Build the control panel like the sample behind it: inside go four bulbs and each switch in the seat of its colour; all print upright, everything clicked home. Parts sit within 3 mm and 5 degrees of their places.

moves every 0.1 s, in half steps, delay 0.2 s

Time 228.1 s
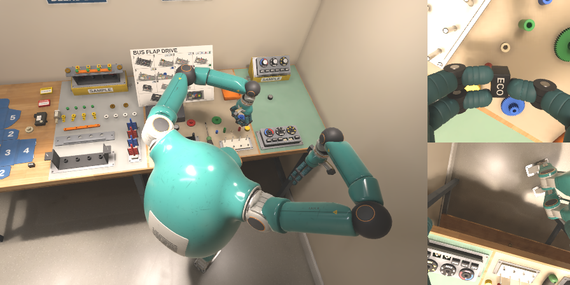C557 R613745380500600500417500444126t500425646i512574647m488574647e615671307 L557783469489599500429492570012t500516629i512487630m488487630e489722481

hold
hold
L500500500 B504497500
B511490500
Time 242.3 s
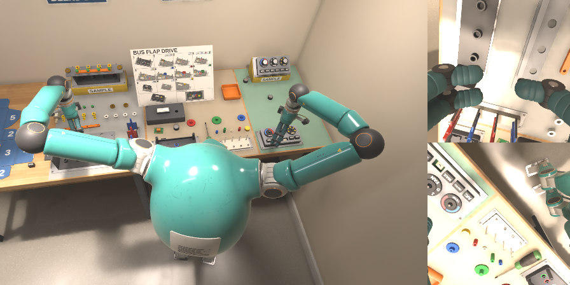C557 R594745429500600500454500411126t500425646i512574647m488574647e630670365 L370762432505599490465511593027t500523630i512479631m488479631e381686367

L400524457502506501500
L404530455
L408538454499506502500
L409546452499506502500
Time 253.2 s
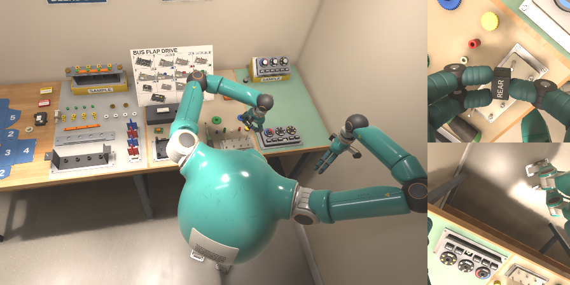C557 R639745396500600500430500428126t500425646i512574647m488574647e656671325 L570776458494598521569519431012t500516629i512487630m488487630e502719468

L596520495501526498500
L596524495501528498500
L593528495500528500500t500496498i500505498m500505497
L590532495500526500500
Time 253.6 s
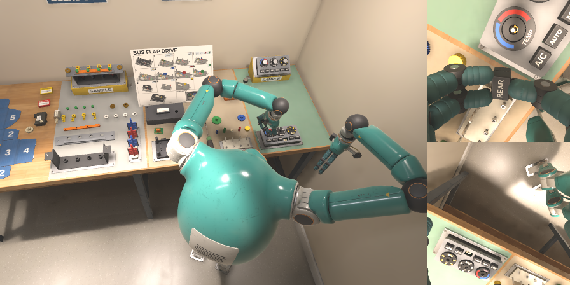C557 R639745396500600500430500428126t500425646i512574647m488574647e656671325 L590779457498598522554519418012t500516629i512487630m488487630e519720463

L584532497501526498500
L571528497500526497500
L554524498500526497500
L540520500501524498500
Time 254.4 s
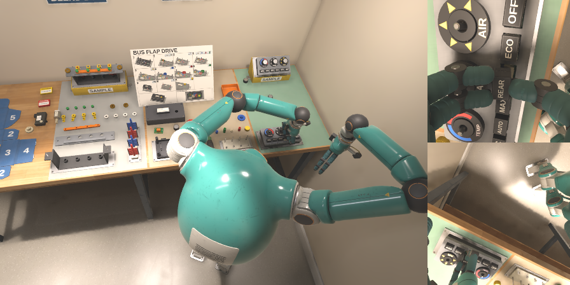C557 R639745396500600500430500428126t500425646i512574647m488574647e656671325 L618790456506598521521520404012t500517629i512488630m488488630e541726450

L500512500498500499500
L500522500497502500500
L500518497
L497508495
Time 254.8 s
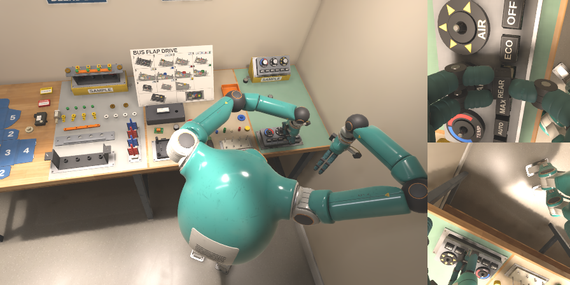C557 R639745396500600500430500428126t500425646i512574647m488574647e656671325 L618791456507598521521519404012t500517629i512488630m488488630e541727451

L494506492
L495506493
L500506500499498510500
L503506503499498520500
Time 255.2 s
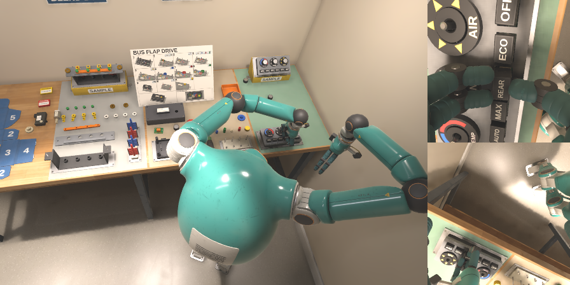C557 R639745396500600500430500428126t500425646i512574647m488574647e656671325 L618794455506598520520518404012t500517629i512488630m488488630e540728451

L504504501500498516500
hold
hold
Lt500495498m500504499
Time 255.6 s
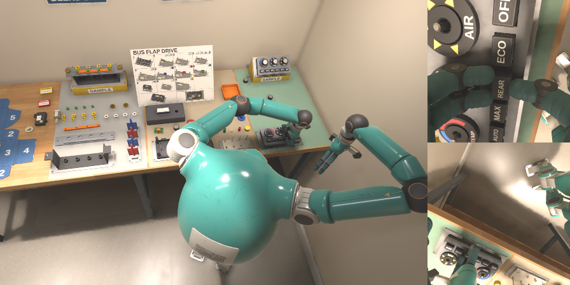C557 R639745396500600500430500428126t500425646i512574647m488574647e656671325 L618795455497598520520520404012t500517629i512488630m488488630e546728446

Lt500496499i500503499m500503499
Lt500499500i500501500m500501500
Lt500501500i500499500m500499500
Lt500502500i500498500m500498500
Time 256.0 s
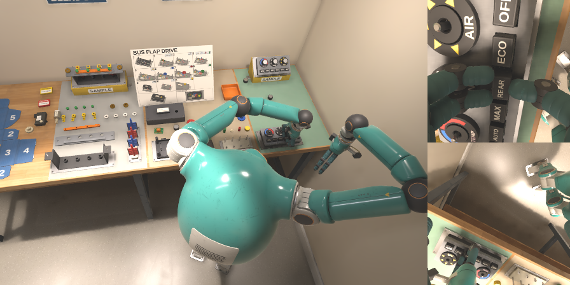C557 R639745396500600500430500428126t500425646i512574647m488574647e656671325 L618795455497598520520520404012t500517630i512488630m488488630e546728446

Lt500503499i500497499m500497499
hold
Lt500501500
Lt500499500i500498500m500499500
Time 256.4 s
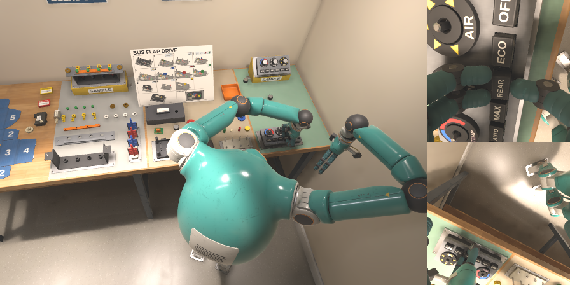C557 R639745396500600500430500428126t500425646i512574647m488574647e656671325 L618795455497598520520520404016t500519630i512486631m488485630e546728446

L499496502m500499501
L500484503m500499501
L500474506m500499501
L497484513
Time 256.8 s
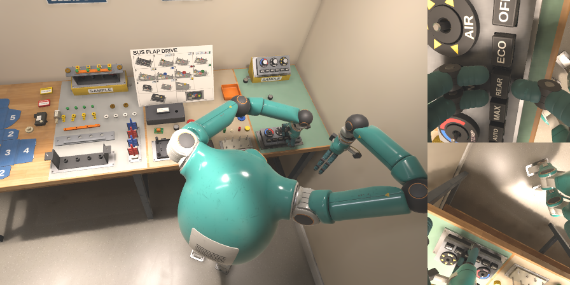C557 R639745396500600500430500428126t500425646i512574647m488574647e656671325 L618794455497598520520520404019t500519629i512484630m488484630e546728446

L493500520502500501500m500499500
L496514517
L499518507
L501522498
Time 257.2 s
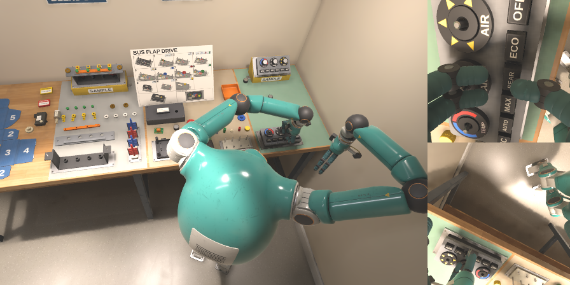C557 R639745396500600500430500428126t500425646i512574647m488574647e656671325 L617791457496598520520521404019t500519629i512483630m488483630e545726447

L500528497t500502502
L498532499t500503504
L497534503t500505506
L498532506t500507508
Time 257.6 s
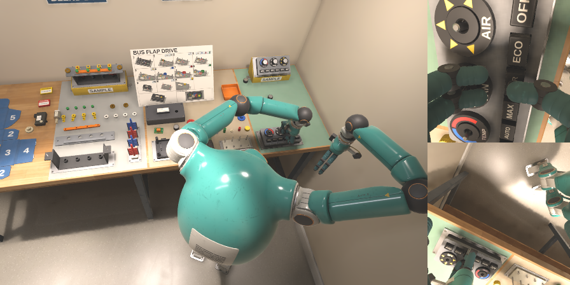C557 R639745395500600500430500428126t500425646i512574647m488574647e656670325 L617794458497598520520520404015t500515625i512483630m488483630e545727446

Lt500509510
Lt500510511
Lt500512513
L497526510t500513514
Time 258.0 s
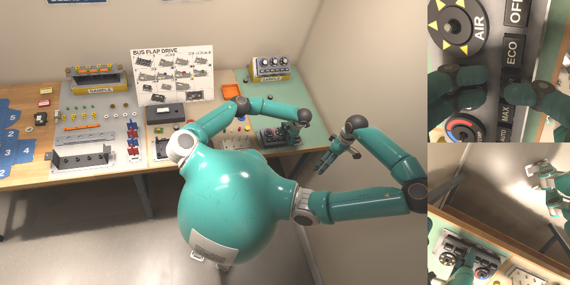C557 R639745395500600500430500428126t500425646i512574647m488574647e656670325 L618794457497598520519520404014t500513622i512483630m488482630e546728446

L497508510t500515515m500501501
L494486508503498503500t500516515
L475468505502490501500t500516513
L449456504499480502500t500518508i500495500m500496499
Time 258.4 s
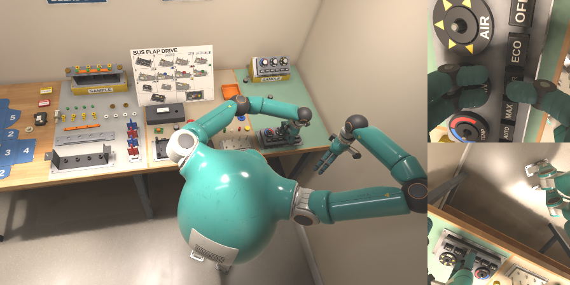C557 R639745395500600500430500428126t500425646i512574647m488574647e656671325 L617793458497598519520520404017t500516628i512483630m488482631e545727447

L421460507497472500500t500517502i500491501m500491500
L399474508497470500500t500501494
L387492509496470499500t500494492i500495500
L386498511496470499500t500491493m500498500e396508548
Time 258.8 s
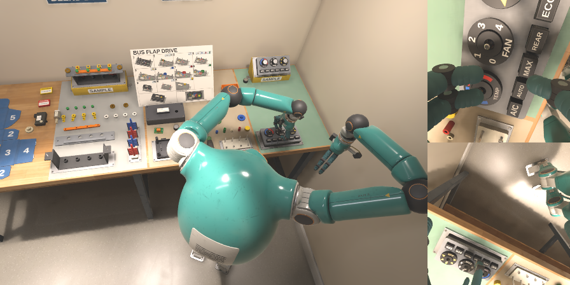C557 R639745395500600500430500428126t500425646i512574647m488574647e656671324 L605785459494598518535519408042t500536638i512478631m488477631e536723454

L387500509496470499500
L387502509496470499500
L387506509494470500500
L390508509494470500500
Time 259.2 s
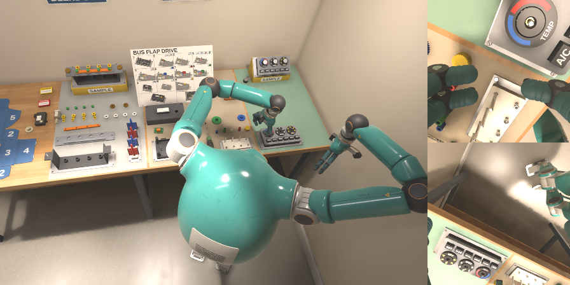C557 R639745396500600500430500428126t500425646i512574647m488574647e656671324 L580784461493599514554516418037t500528630i512474631m488474631e514723465

L390506509496470499500
L390506509497470497500
L387508509495470496500
L390508509494470498500
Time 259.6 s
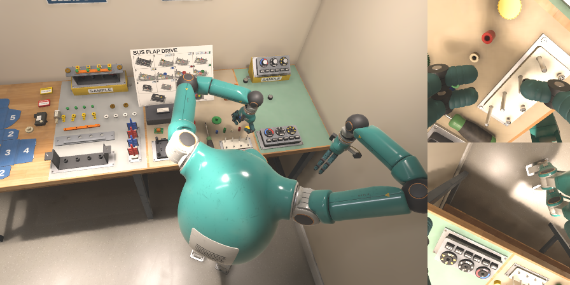C557 R639745396500600500430500428126t500425646i512574647m488574647e656671324 L556785463492599509572512432036t500527630i512474630m488474631e490723469

L390508509496470499500
L390508509497472497500
L390510509497472497500
L390510509497470497500
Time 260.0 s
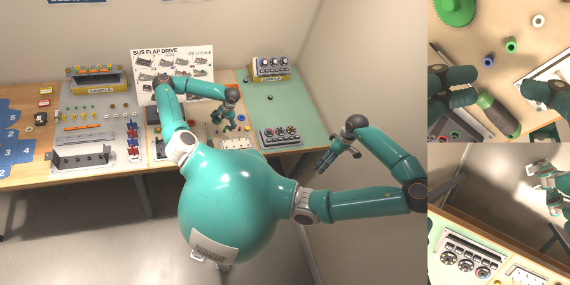C557 R639745396500600500430500428126t500425646i512574647m488574647e656671324 L532786465493600505586509449036t500527630i512474630m488474631e464722465

L390508509497470497500
L387508509498470496500
L387508509500470497500
L391506508500470497500
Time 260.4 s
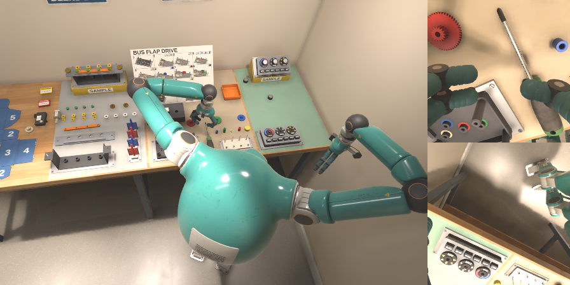C557 R639745396500600500430500428126t500425646i512574647m488574647e656671324 L507788467495600502595505469036t500527630i512474630m488474631e441718453

L399504508498470496500
L409504509498472496500
L425502508500472497500
L446500504500472497500
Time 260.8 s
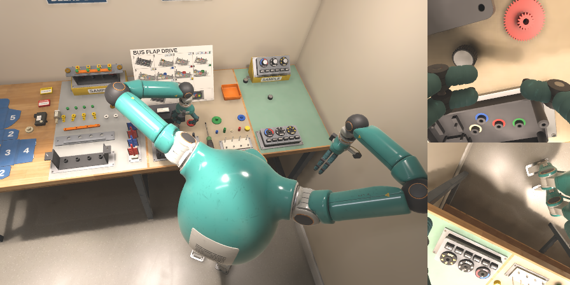C557 R639745396500600500430500428126t500425646i512574647m488574647e656671324 L484789469498600500600502491036t500527630i512474630m488474631e425708435

L472500502500482497500
hold
hold
hold
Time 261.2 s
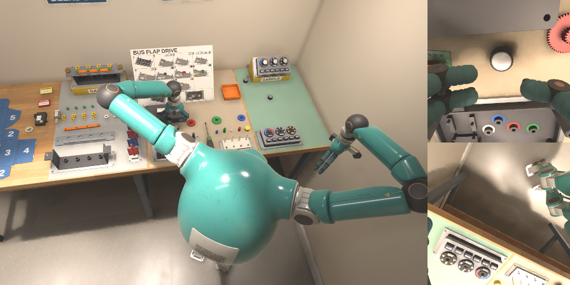C557 R639745396500600500430500428126t500425646i512574647m488574647e656671325 L474789470501600500600499507036t500527630i512474630m488474631e421702426

hold
L502520501
L502538501
L502550501
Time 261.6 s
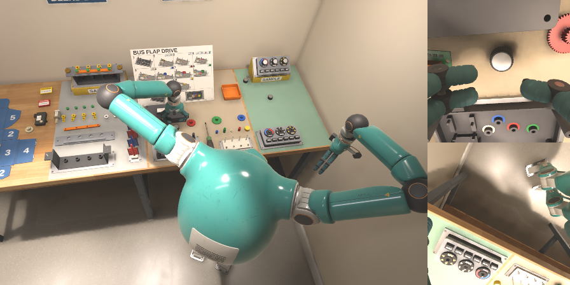C557 R639745396500600500430500428126t500425646i512574647m488574647e656670325 L475790470500600500600500507036t500527630i512474630m488474631e421702426

L502550501
L503544500
L503534500
L500520500
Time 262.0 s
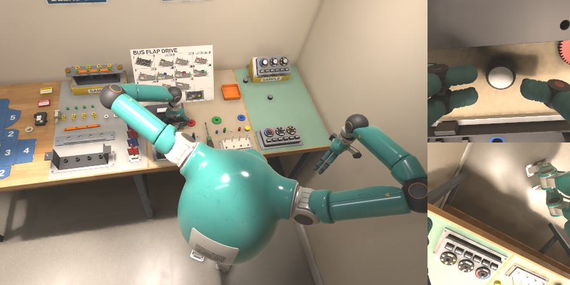C557 R639745396500600500430500428126t500425646i512574647m488574647e656670325 L475800470500600500600500507036t500527630i512474630m488474631e422706430

hold
hold
Lt500497500i500504500m500505500
Lt500496500i500505500
Lt500496500i500505500m500505500
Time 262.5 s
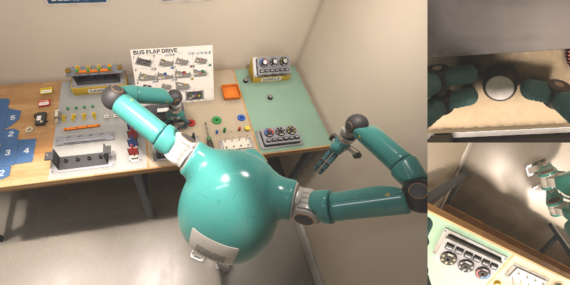C557 R639745396500600500430500428126t500425646i512574647m488574647e656670325 L475804470500600500600500507036t500527630i512474630m488474631e422709431

Lt500497500i500505500m500505500
Lt500497500i500505500m500505500
Lt500497500i500505500m500505500
Lt500499500i500505500m500506500
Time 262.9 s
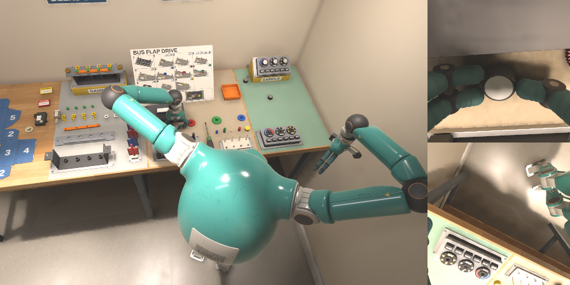C557 R639745396500600500430500428126t500425646i512574647m488574647e656670325 L475804470500600500600500507026t500523630i512480630m488481631e422709431

Lt500500499i500501500m500501499
Lt500497498i500502499m500502498
Lt500493496i500503497m500503497
Lm500504498
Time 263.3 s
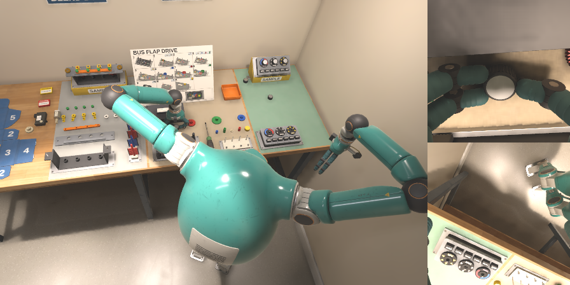C557 R639745396500600500430500428126t500425646i512574647m488574647e656670325 L475803470500600500600500507023t500523630i512483631m488484631e422709431

Lt500493498i500506498m500506498
Li500506498
hold
hold
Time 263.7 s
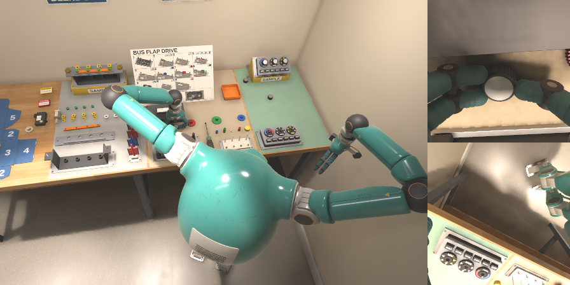C557 R639745396500600500430500428126t500425646i512574647m488574647e656670325 L475803470500600500600500507021t500521629i512483631m488483631e422709431

L500488500
L503472500
L511458499499504502500
L527452499499508502500
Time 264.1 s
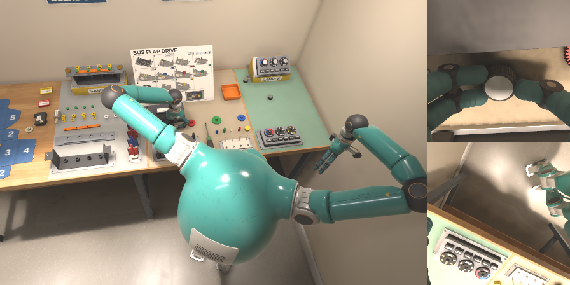C557 R639745396500600500430500428126t500425646i512574647m488574647e656670325 L475802470500600500600500507021t500521629i512483631m488483631e422708431

L557456498500510500500e515502526
L585464499502510501500e528520547
L602472497502510501500e542534565
L609474498500510500500e553536571
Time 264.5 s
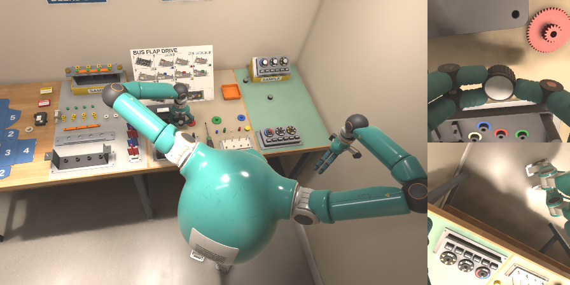C557 R639745395500600500430500428126t500425646i512574647m488574647e656671325 L484792469500600500600500501021t500521629i512483631m488483631e424707432

L610482496500512500500e567536575
L610484496500512500500e579534574
L609486495500510500500e587530568
L609488495500510500500
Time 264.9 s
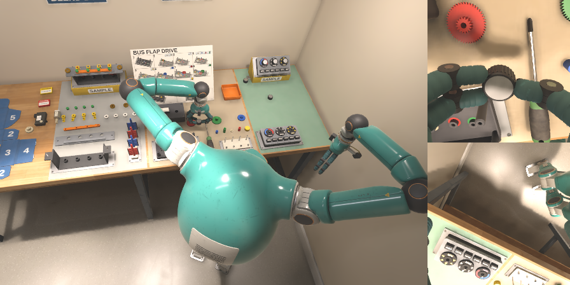C557 R639745396500600500430500428126t500425646i512574647m488574647e656671325 L508787469499600501600501493021t500521629i512483631m488483631e435714447

L610488496502512501500
L610490496500512500500
L610490496500510500500
L610492496501510498500
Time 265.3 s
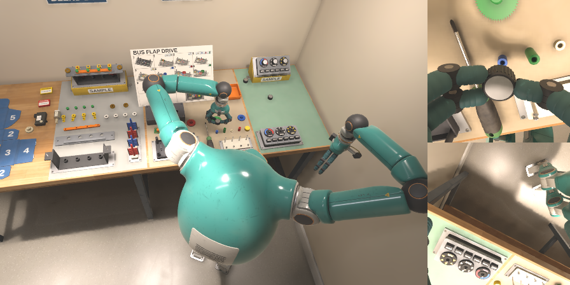C557 R639745396500600500430500428126t500425646i512574647m488574647e656671325 L532784468498600501599502485021t500521629i512483631m488483631e455720461

L610494496503512500500
L610494496502512501500
L609496495500510500500
L609498495501510498500
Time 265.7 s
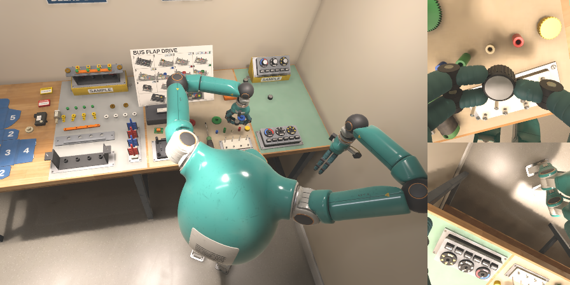C557 R639745396500600500430500428126t500425646i512574647m488574647e656671325 L556783467498600501597502477021t500521629i512483631m488483631e479724468

L610500496501512498500
L610502496501512498500
L610506496503510500500
L609508495503510500500i500507496m500507496
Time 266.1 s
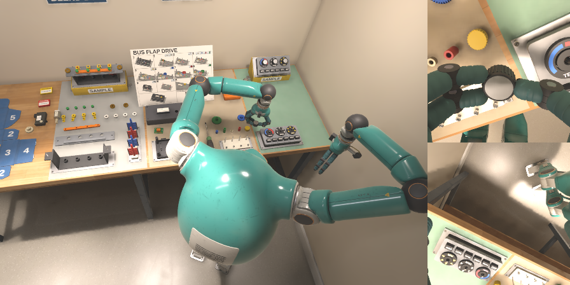C557 R639745396500600500430500428126t500425646i512574647m488574647e656671325 L580782466498600501595502469021t500521629i512483631m488483631e503725468

L602510494501512498500
L589512497501512498500
L571512500501510498500
L552508500501510498500
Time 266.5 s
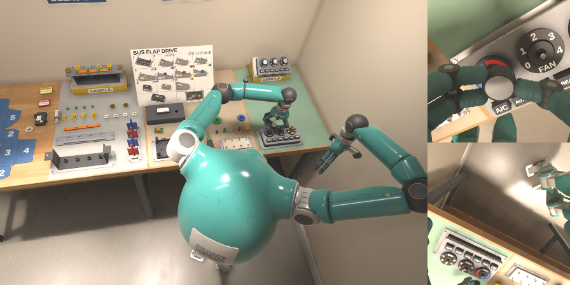C557 R639745396500600500430500428126t500425646i512574647m488574647e656671325 L602784465497600502592503461021t500521629i512483631m488483631e527725460

L527504499
hold
L500500503
hold
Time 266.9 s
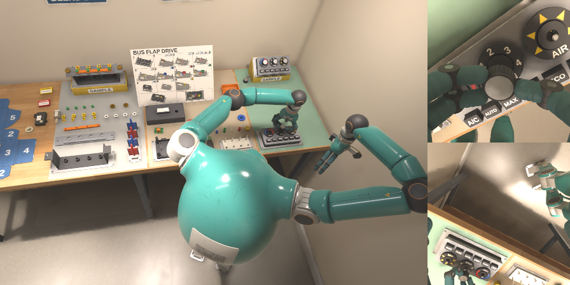C557 R639745396500600500430500428126t500425646i512574647m488574647e656671325 L612786465498600503590503456021t500521629i512483631m488483631e539725452

hold
L500510500
L500518500500500503500
L500518500
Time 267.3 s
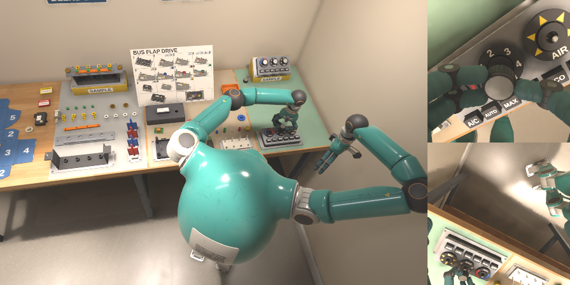C557 R639745396500600500430500428126t500425646i512574647m488574647e656671325 L612786465498600503590503456021t500521629i512483631m488483631e539725452

L500512500
L500510500
L500508500
L500506500
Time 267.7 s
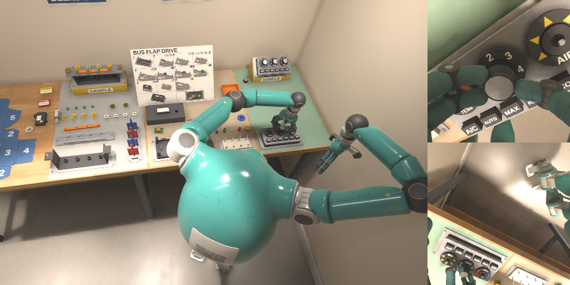C557 R639745396500600500430500428126t500425646i512574647m488574647e656671325 L612790465497600503590504456021t500521629i512483631m488483631e540727451

hold
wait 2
L500502500
L500506500t500496499i500505498m500505498
Lt500499499i500502499m500502499
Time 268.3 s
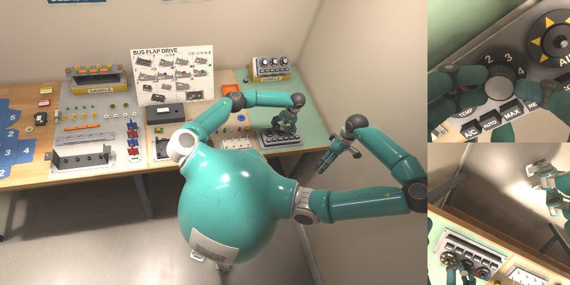C557 R639745396500600500430500428126t500425646i512574647m488574647e656671325 L612791465497600503590504456021t500521629i512483631m488483631e540728451

Lt500501500i500499500m500499500
Lt500502500i500498500m500498500
Lt500503500i500496500m500496500
Lt500504500i500496500m500496500
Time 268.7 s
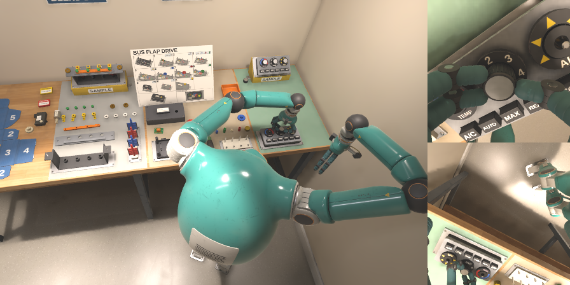C557 R639745396500600500430500428126t500425646i512574647m488574647e656671325 L612791465497600503590504456023t500522629i512483631m488483631e540728451

Lt500503500i500496500m500496500
Lt500501500i500497500m500496500
Lt500499500
hold
